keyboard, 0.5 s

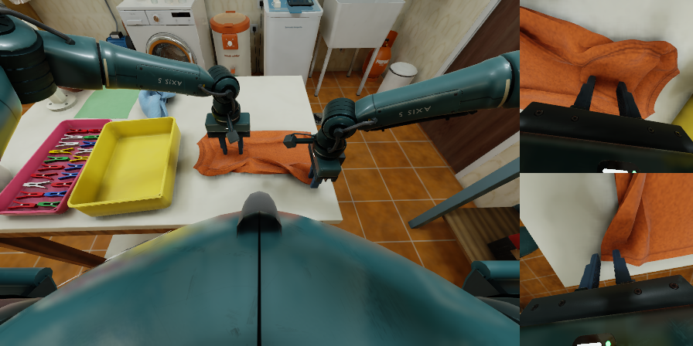R 149 452 294, -1 100 -1, -2 1 100, 22. L -81 441 395, 0 100 0, -100 0 -3, 36. Base. Head 0 55. Camera 1355, 0 82 57, 100 0 0

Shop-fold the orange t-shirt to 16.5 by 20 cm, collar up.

R> f4 L> f3
